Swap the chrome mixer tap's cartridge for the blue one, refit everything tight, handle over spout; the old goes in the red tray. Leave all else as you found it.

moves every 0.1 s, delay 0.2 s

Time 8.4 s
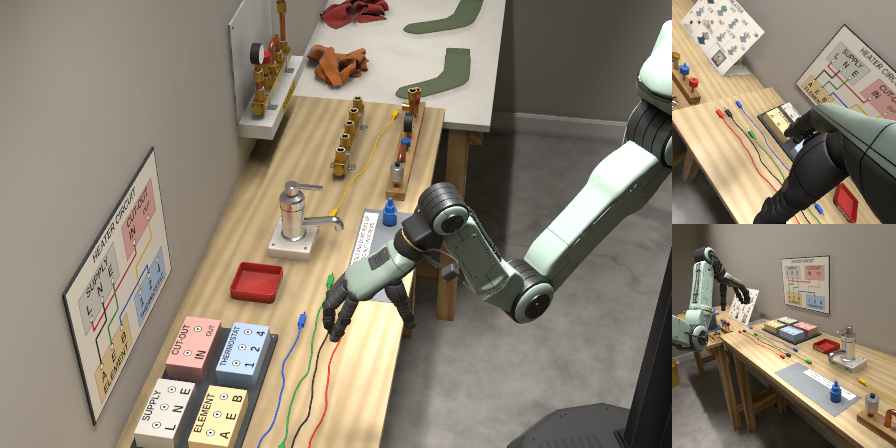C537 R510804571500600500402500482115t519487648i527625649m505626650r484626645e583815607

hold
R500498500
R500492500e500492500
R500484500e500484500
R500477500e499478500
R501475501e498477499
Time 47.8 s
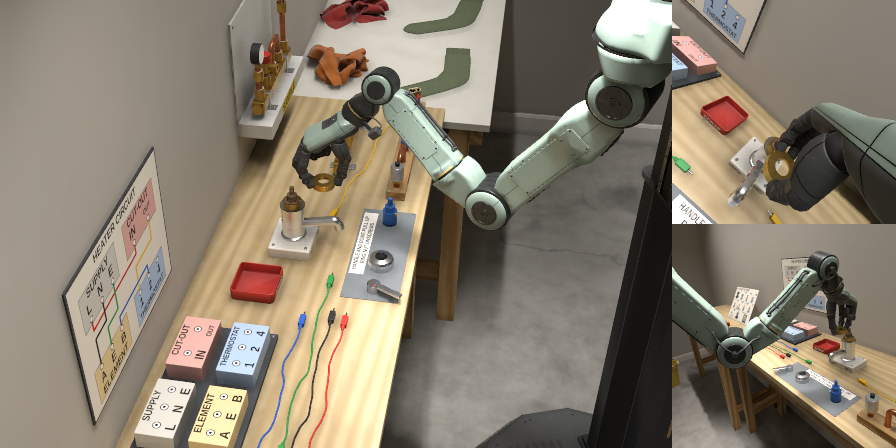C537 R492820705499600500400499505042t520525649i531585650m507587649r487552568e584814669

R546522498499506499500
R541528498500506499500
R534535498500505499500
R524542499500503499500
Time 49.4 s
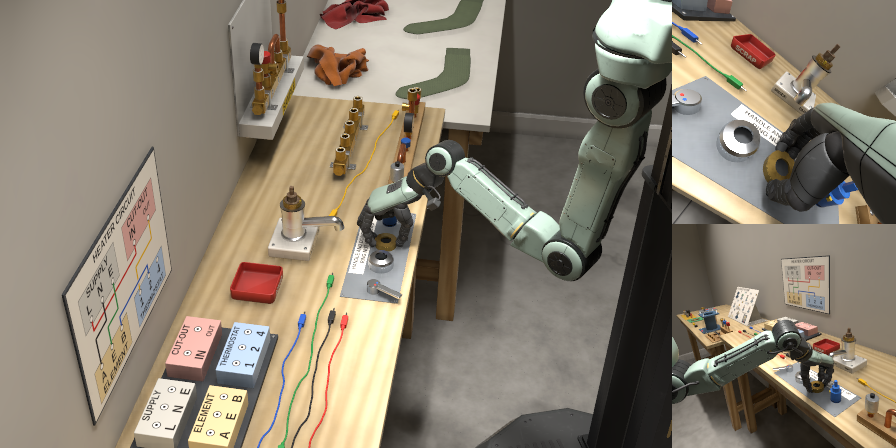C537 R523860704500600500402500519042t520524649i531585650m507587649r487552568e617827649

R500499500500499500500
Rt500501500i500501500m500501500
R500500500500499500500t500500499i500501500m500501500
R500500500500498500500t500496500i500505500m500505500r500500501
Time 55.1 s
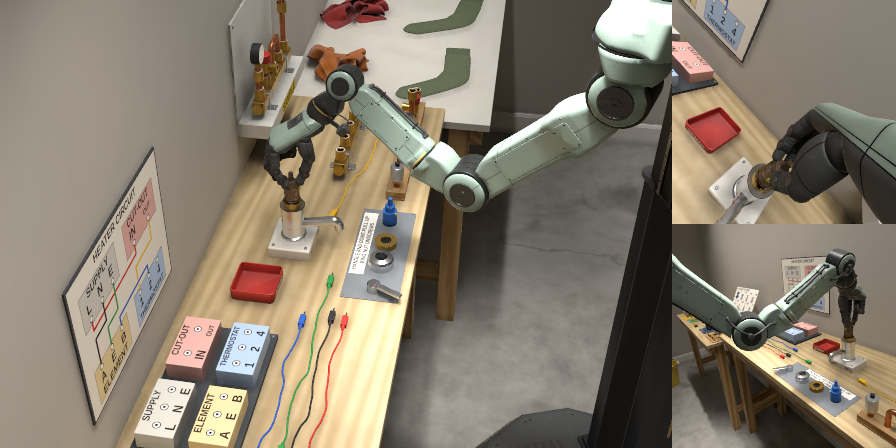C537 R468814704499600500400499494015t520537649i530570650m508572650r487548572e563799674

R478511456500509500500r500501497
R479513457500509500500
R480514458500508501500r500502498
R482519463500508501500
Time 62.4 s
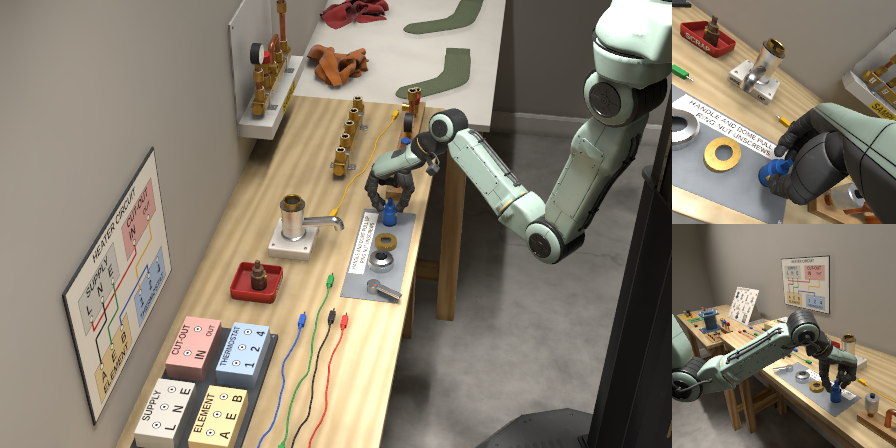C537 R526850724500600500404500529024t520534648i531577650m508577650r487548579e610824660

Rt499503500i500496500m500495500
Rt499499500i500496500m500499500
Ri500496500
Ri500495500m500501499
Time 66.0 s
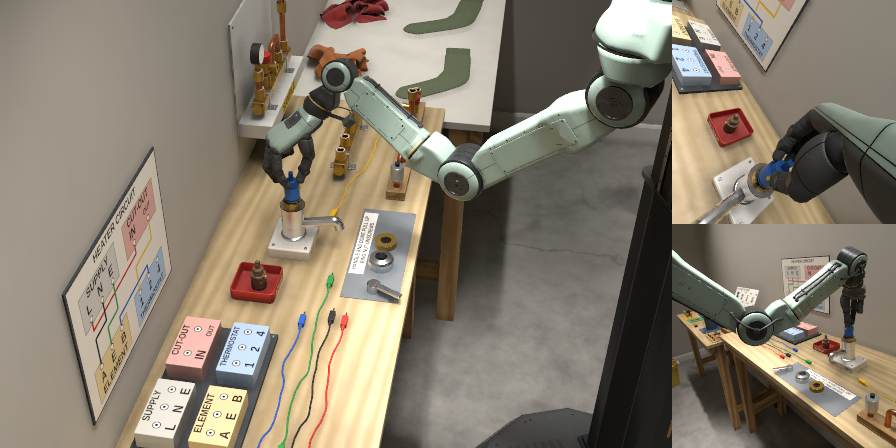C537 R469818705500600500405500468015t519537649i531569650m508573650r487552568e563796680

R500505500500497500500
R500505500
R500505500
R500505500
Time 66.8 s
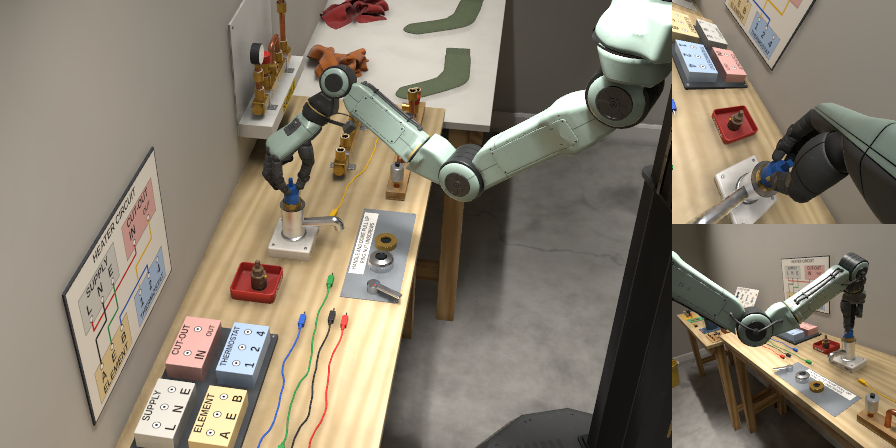C537 R469822705500600500406500465015t519537649i531569650m508573650r487552568e564797680

R500506500
R500506499
R500505499
R500504500
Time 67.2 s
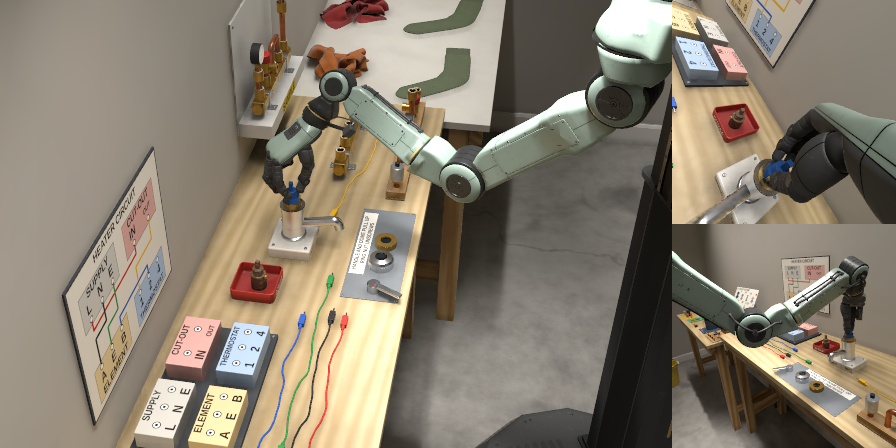C537 R469825705500600500406500465015t519537649i531569650m508573650r487552568e564798679

R500505500
R500505500
R500505500
R500504499
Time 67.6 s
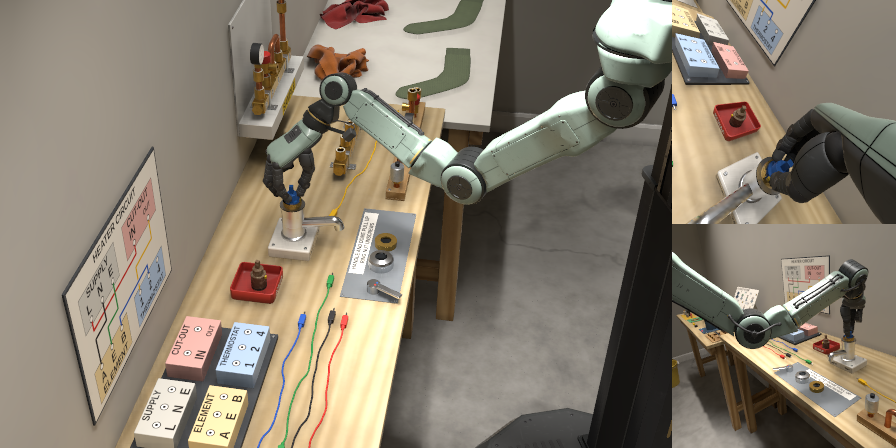C537 R469827705500600500406500465015t519537649i531569650m508573650r487552568e565798679

hold
Rt501510498i499497499m500494498
Rt501511497m500493497
Rt501512497i499496499m500492497
R500500500
hold
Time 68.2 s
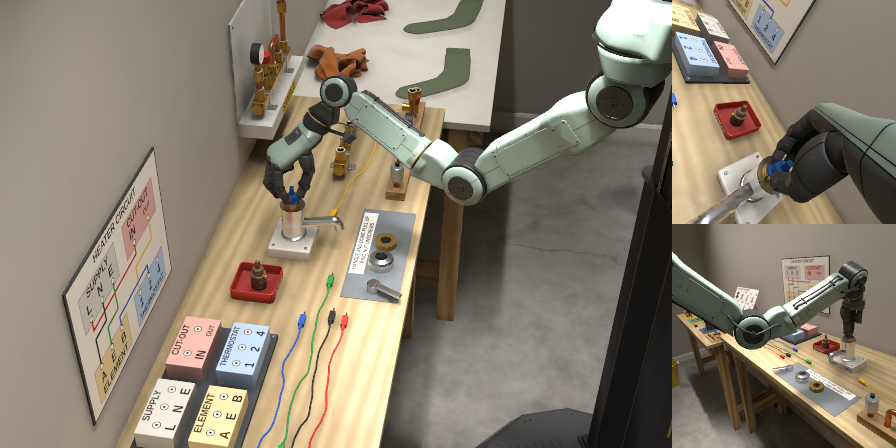C537 R469828705500600500406500465015t519537649i530569650m508573650r487552568e565799679

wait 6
R500501500t501509498i500498499m500495498
R500502500500501500500t500503500i500499500m500498500
Rt500499500i500501500m500501500
R500502499500501500500
R500502499500501500500t500499500i500501500m500501500
R500500500500501500500t500499500i500502500m500501500
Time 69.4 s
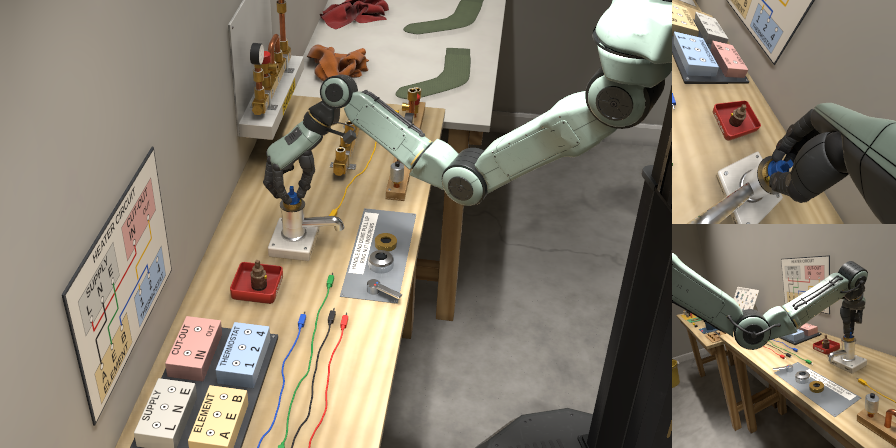C537 R469828705500600500406500466017t519535649i531569650m508574650r487552568e565799679

R500494500t500497500i500504500m500504500
R500486500t500493500i500510500m500508500r500498504
R500472500t500491500i500513500m500510500r500497507
R504465500500501500500t500490500i500514500m500510500r500497508
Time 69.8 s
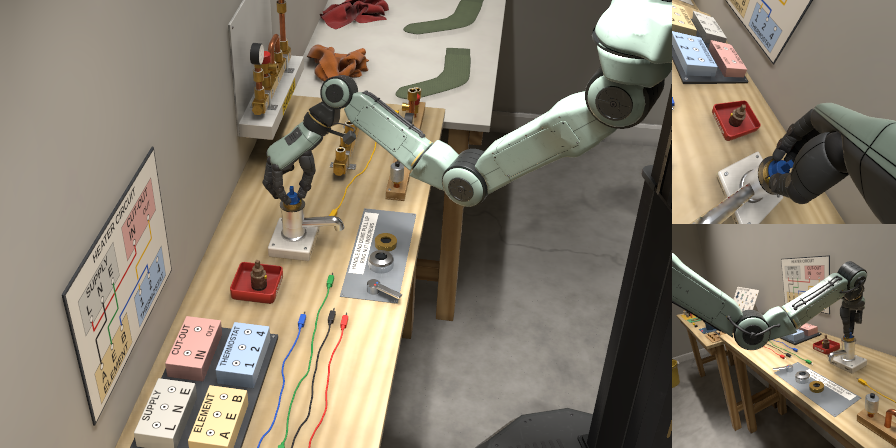C537 R469826705500600500406500467023t519533649i531572650m509577650r487552568e565799679

R520475500500503500500t500490500i500513500m500510500r500499507
R536492499500504500500t501489500i500512500m500510500r500500505
R545506498500505499500t501491500i500510500m500509500r500500503
R548514499500505499500t500495500
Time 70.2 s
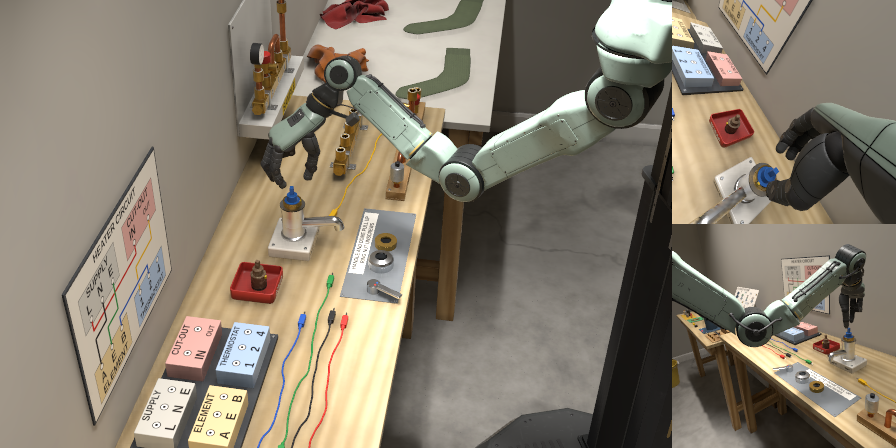C537 R475815705499600500405499470050t519521649i531590650m509590650r487549577e568801679

R548518499499505499500t500499500
R548518499499506499500r500500501
R548518498500505499500
R547519498500505499500
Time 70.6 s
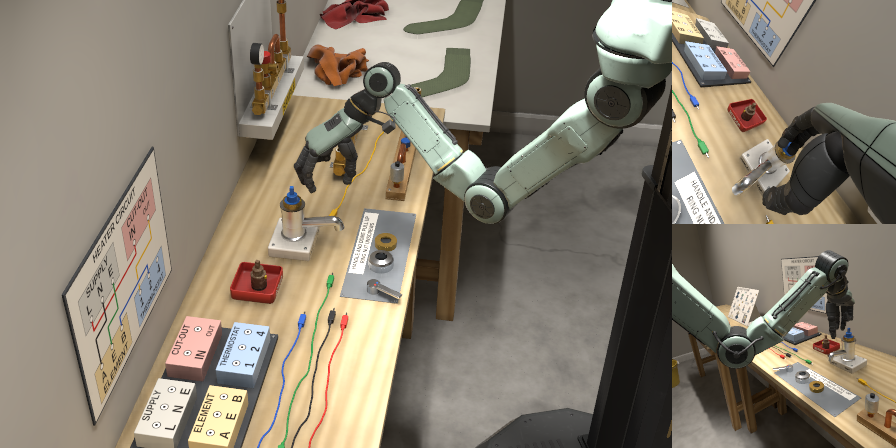C537 R493820705499600500403499477064t519514649i531597650m509597650r487549579e580810675

R545524499499506499500
R540530499499506499500
R530538499500505499500
R520542499500504499500
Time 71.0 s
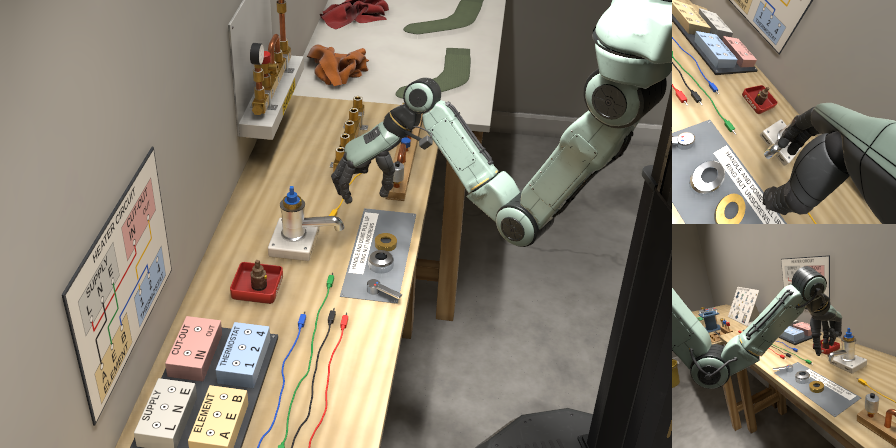C537 R515830704499600500401499487063t519515649i531597650m509597650r487549580e601822665

R510536500500503499500
R503526500
R501514500
hold
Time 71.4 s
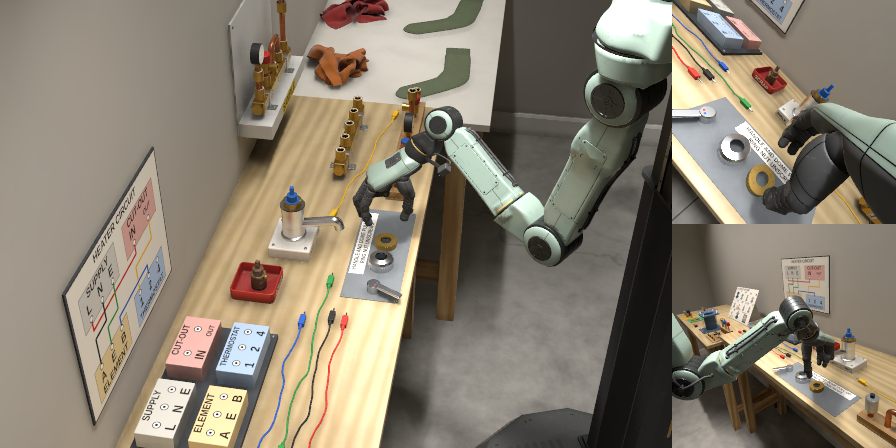C537 R523846704499600499400499492063t519515649i531597650m509597650r487549580e610825657

R500500500500501500500
hold
hold
R500514499
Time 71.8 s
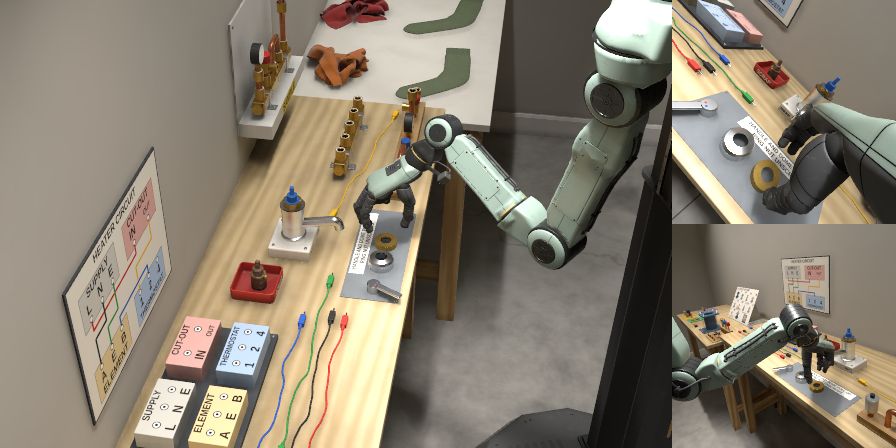C537 R523848704500600500400500493063t519515649i531597650m509597650r487549580e610825657

R500528499
R500527499
R500518499
R500509500
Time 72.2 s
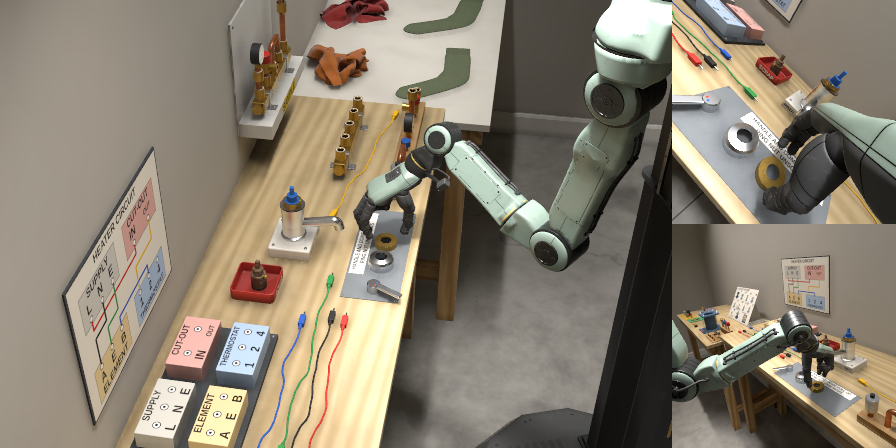C537 R523856704500600499400500493063t519515649i531597650m509597650r487549580e612826655

hold
hold
hold
Rt500504500i500497500m500496500
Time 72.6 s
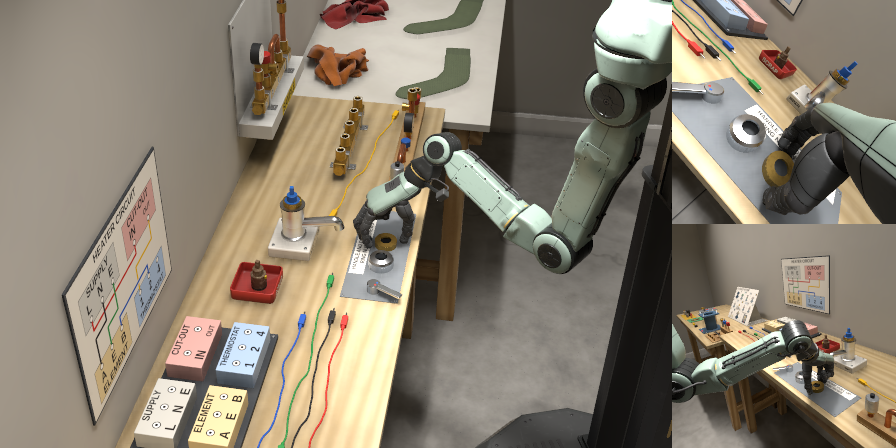C537 R523859704500600500400500493063t519515649i531597650m509597650r487549580e613826654

Rt500505500i500495500m500495500
Rt500505500i500495500m500495500
Rt500504500i500495500m500495500
Rt500504500i500495500m500495500
Rt500504500i500495500m500495500
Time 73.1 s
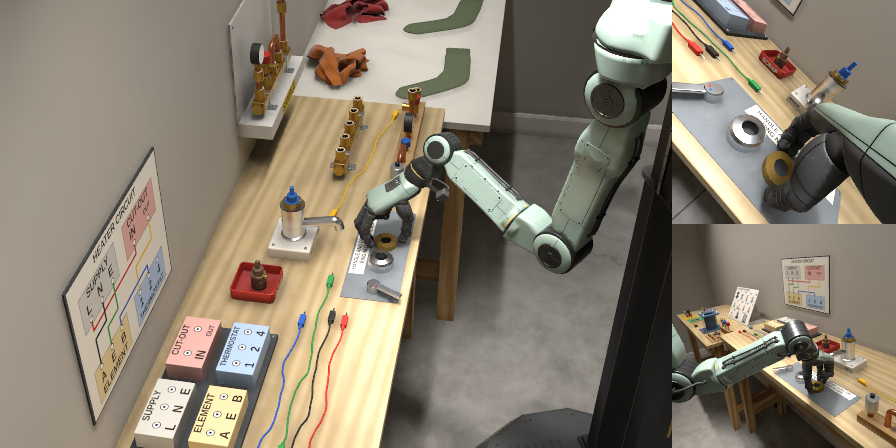C537 R523859704500600500400500493054t520519649i531593650m509592650r487549580e613826654

Rt500504500i500495500m500495500
Rt500500499i500495500m499500500
Rt500509499i500497500m499496499r500500499
Rt502525494i499491498m499489496r500500497
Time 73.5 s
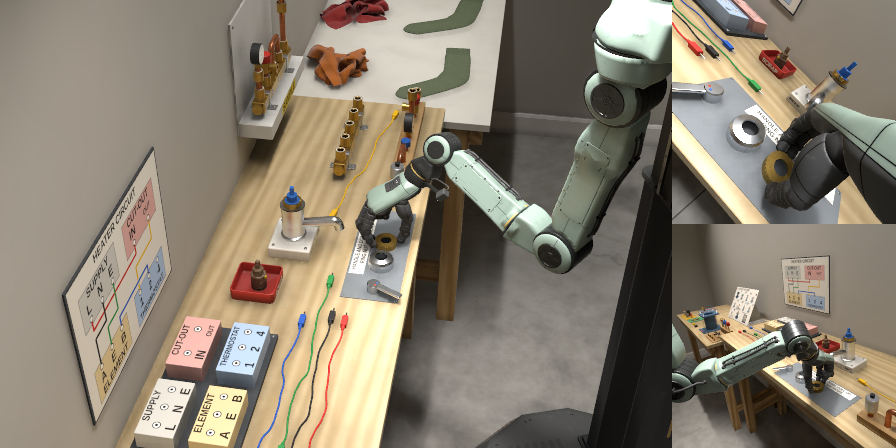C537 R523859704500600500400500493047t520522649i531587650m509588650r487549580e613826654

Rt503540489i498484496m500482494r500500496
Rt504541487i498481495m500480493
R500495500t503541486i498479494m500478492r500500497
R500485500r500500497
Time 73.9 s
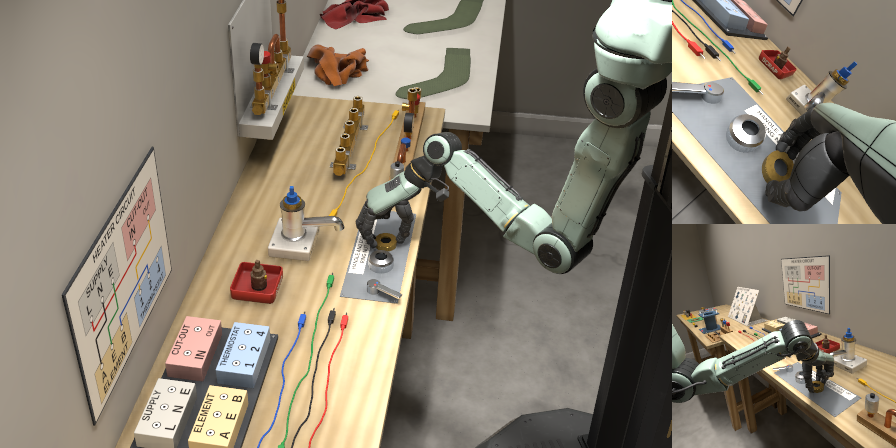C537 R523859704500600500400500493043t520525648i531587650m508587650r487549577e613826654

R499472500500499500500i497479494r500500497
R498459500500498500500r500500497
R492451500500498500500r500501497
R483450501500498500500
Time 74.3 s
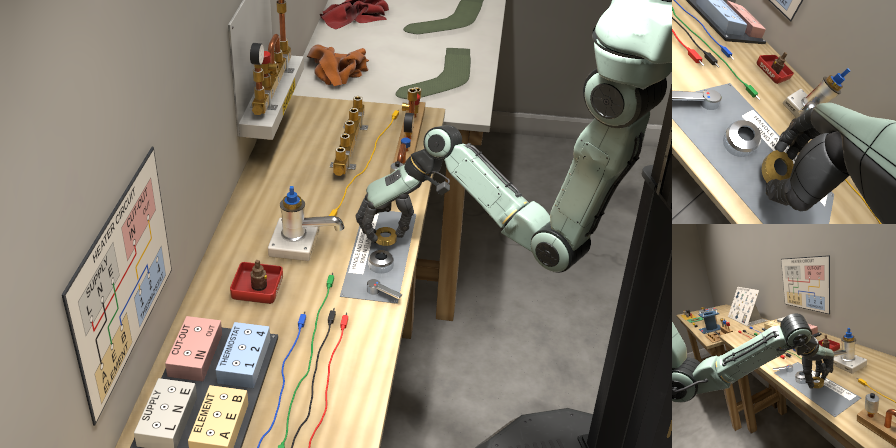C537 R523850704499600500400499492042t520525649i532586650m508587650r487549573e610825657

R473456501500496499500r500501497
R463462501500494499500
R456470502499493500500
R452477502499493500500t504541486r500501498
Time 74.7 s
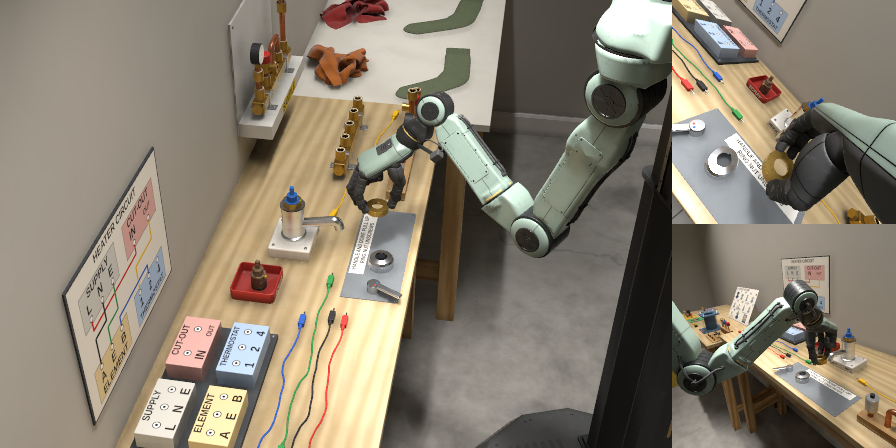C537 R514830704500600501401500487042t520525649i532586650m508587650r487550569e595819668

R450480502500494500500
R450481502500494501500
R449482502500494502500
R449482503500494501500
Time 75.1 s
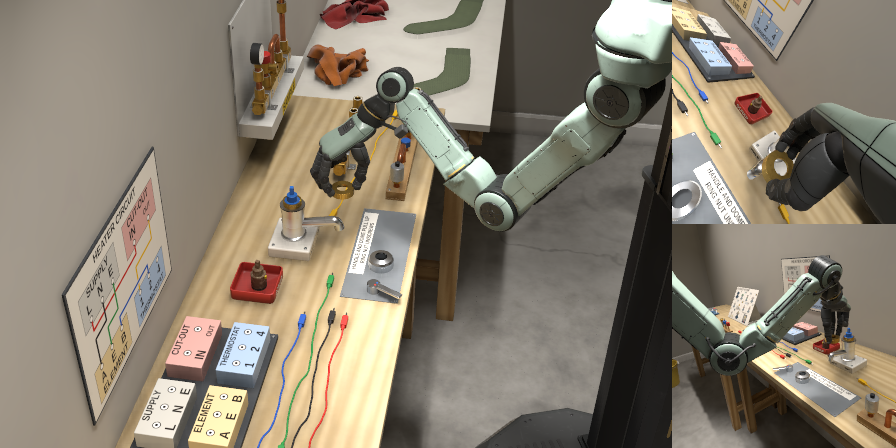C537 R495821705501600500402501478042t520525649i532586650m508587650r487551567e581811675

R456493503501495501500
R469514502501496501500
R483528501
R494529500
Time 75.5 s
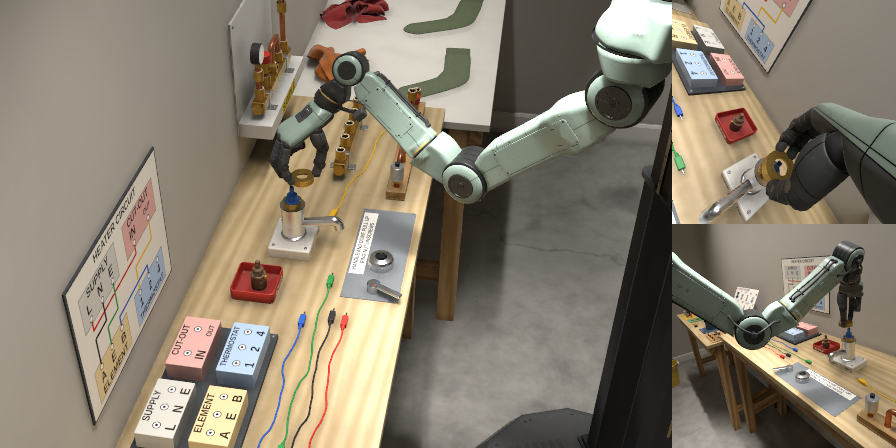C537 R472815706501600500405501468042t520525649i532586650m508587650r487551567e563796680

R500522500
hold
R501503500500500501500
hold
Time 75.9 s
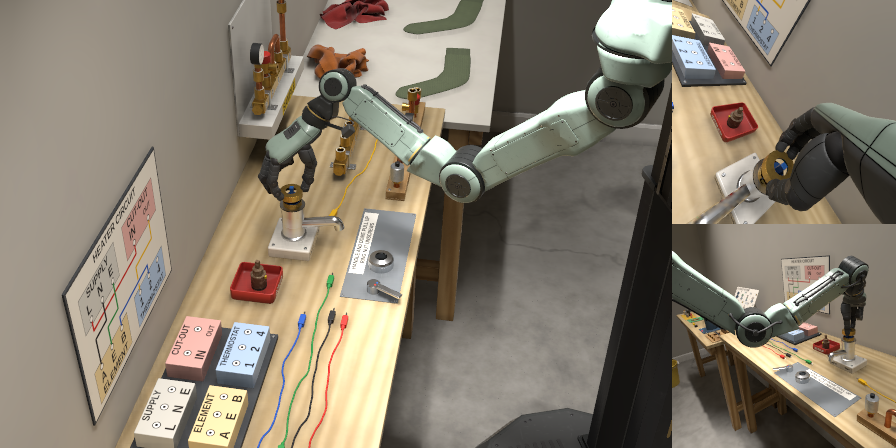C537 R469826706501600500405500467042t520525649i532586650m508587650r487551567e565798679

hold
R500501500
R500502500
R500504500
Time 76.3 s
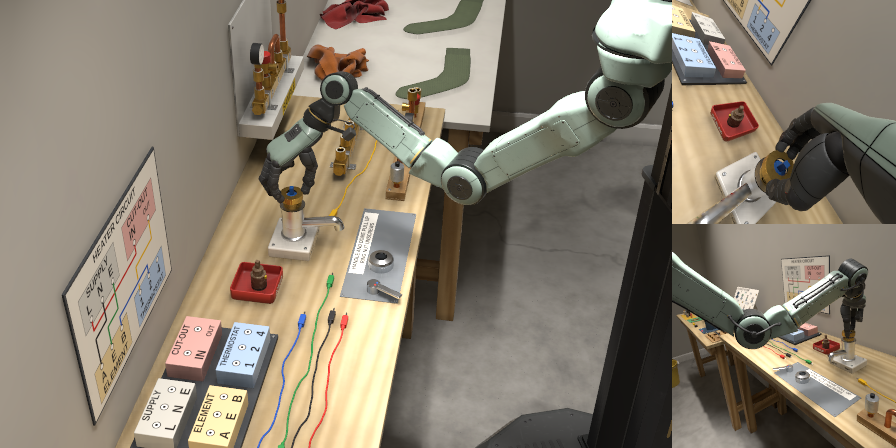C537 R469826706500600500405500467042t520525649i532586650m508587650r487551567e565798679

R500505500
R500504500
R500503500500501500500
R500503500500506500500
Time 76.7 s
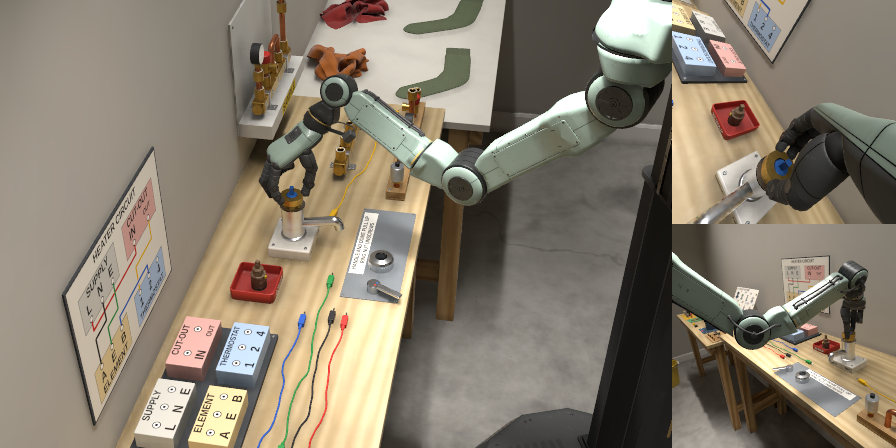C537 R469828706500600500405500467042t520525649i531586650m508587650r487551567e565799679

R500502499500512500500
R500501499500523500500
R500501499500532500500
R500501499501536500500
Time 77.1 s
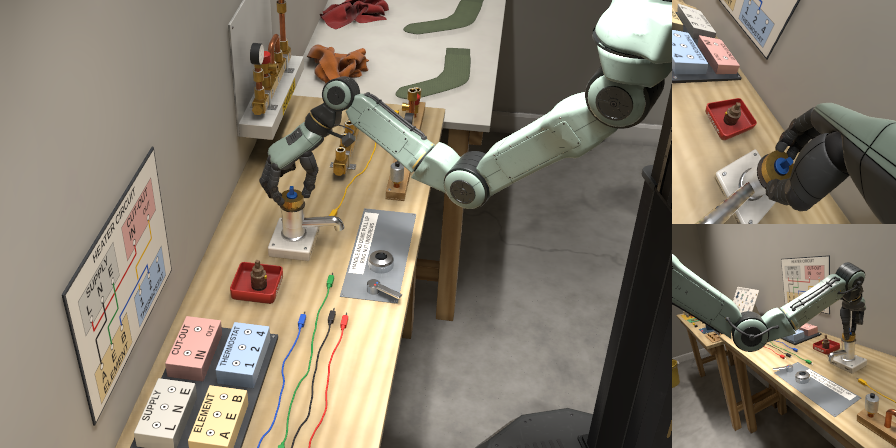C537 R469828706500600500402500481042t520525649i531586650m508587650r487551567e568802675

R500501499501536500500
R500501499500536500500
R500501499500534500500
R500501499501521500500
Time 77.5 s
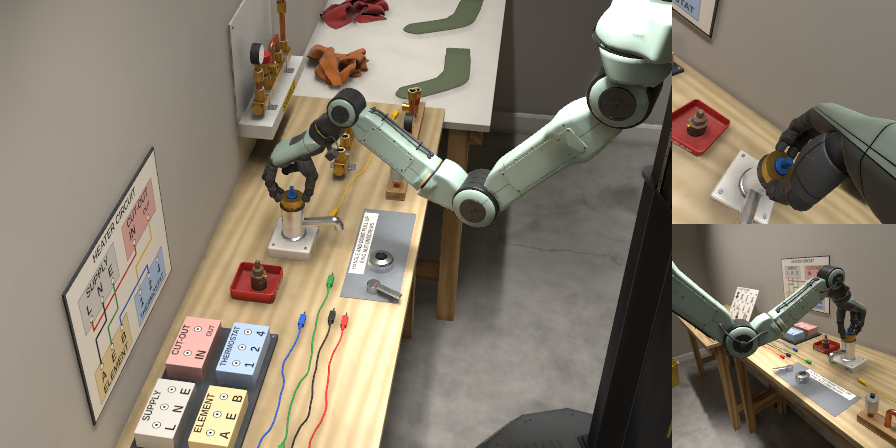C537 R469829706499600500406500534042t520525649i531586650m508587650r487551567e570807667

R500501499501508500500
hold
hold
R495501503t503532491i497484496m499484495r500501500
